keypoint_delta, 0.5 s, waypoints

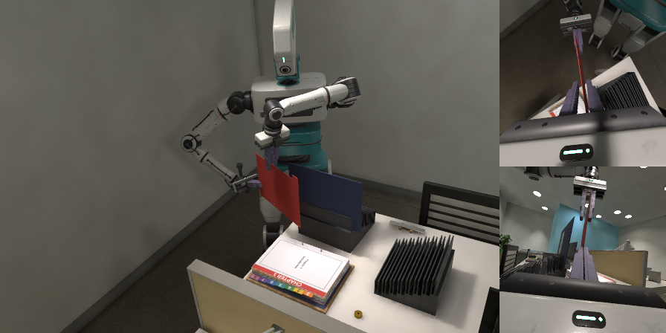R -56 966 1522, 46 -42 -78, -86 0 -51, 0. L -4 828 1434, -11 98 18, 86 0 51, 19. Base. Camera 1891, -5 50 87, 99 11 0

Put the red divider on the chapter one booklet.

R503500480495504494504508498 L542437478489500504494499496 B500500500
